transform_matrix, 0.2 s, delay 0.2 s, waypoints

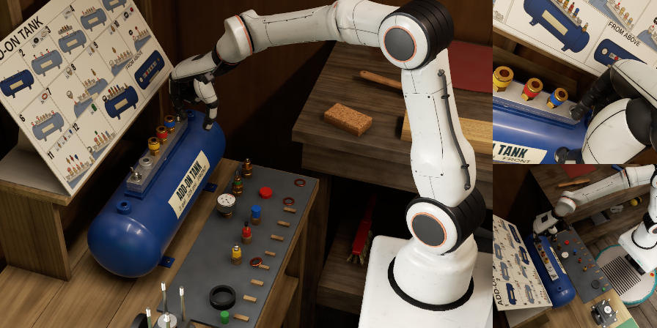R 638 -278 246, -1 -1 -100, 93 -38 0, 30, tips 21 31 176, 20 101 178, 9 62 105, -14 57 93, -31 55 84. Base. Camera 187 1088 1263, 18 -76 -63, -97 -24 1
matrix: 0.377 0.926 -0.006 0.638 0.926 -0.377 -0.007 -0.278 -0.009 -0.003 -1.000 0.246; gripper: 0.030; thumb: 0.021 0.031 0.176; index: 0.020 0.101 0.178; middle: 0.009 0.062 0.105; ring: -0.014 0.057 0.093; little: -0.031 0.055 0.084
base: 0.000 0.000 0.000

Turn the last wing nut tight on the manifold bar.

matrix: 0.401 0.916 -0.005 0.663 0.916 -0.401 -0.002 -0.277 -0.004 -0.004 -1.000 0.246; gripper: 0.029; thumb: 0.021 0.031 0.177; index: 0.022 0.099 0.178; little: -0.030 0.055 0.084
base: 0.000 0.000 0.001
